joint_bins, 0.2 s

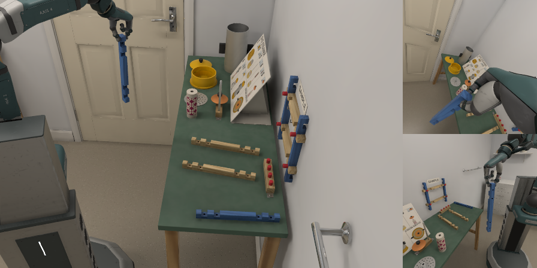R joints 56 -7 96 54 13, 337 -374 475, 12 5 -99, 40 -92 0, 7, tips 16 31 124, 16 62 126, 7 45 64. Torso joints 607. Base. Camera -959 -325 1095, 73 -21 -65, -25 -97 2

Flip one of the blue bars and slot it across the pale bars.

128 128 128 128 128 0 128 128 128 128 128 128 128 128 128 128 178 125 104
